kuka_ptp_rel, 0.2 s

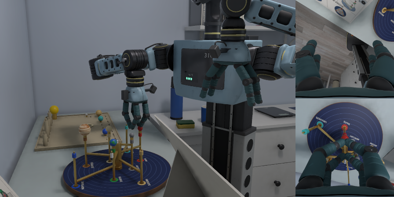R joints 78 36 -76 120 85 -101 -3, 377 -84 160, 0 0 -100, 9 100 0, 0, tips 19 -5 130, 19 6 131, -19 6 131, -19 -5 131. L joints 114 69 -85 120 -68 109 -35, 371 263 307, 0 0 -100, 0 -100 0, 112, tips 19 66 131, 19 -66 131, -19 -66 131, -19 66 131. Torso joints 721. Base. Camera 1007 615 448, -69 -70 -21, -71 70 0

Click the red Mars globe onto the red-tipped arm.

R: PTP_REL {A1 -0.43, A2 0.04, A3 -0.36, A4 -0.22, A5 -0.58, A6 0.41, A7 -0.30}
R: SET_thumb({thumb_x 0.1, thumb_y -8.2, thumb_z 4.3})
R: SET_index({index_x 0.0, index_y 12.1, index_z 7.5})
R: SET_middle({middle_x 0.0, middle_y 12.2, middle_z 7.8})
R: SET_ring({ring_x 0.0, ring_y -11.8, ring_z 7.8})
L: PTP_REL {A1 -0.07, A2 -0.19, A3 -0.07, A4 -0.26, A5 -0.09, A6 -0.02, A7 -0.09}
